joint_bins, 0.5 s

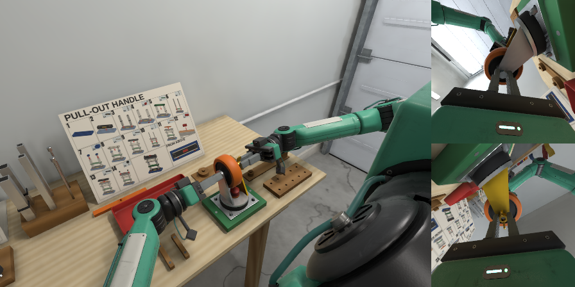R joints 43 44 -73 105 157 -31 98, 491 -4 126, 3 100 0, -92 3 39, 18. L joints 24 46 -46 103 143 -50 131, 493 92 124, -1 -100 3, 69 -3 -72, 16. Torso joints 607. Base. Camera 103 403 598, 64 -51 -58, -64 -77 -2

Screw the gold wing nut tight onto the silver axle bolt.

140 130 112 128 152 131 251 0 128 128 128 128 128 128 128 0 128 128 128 128
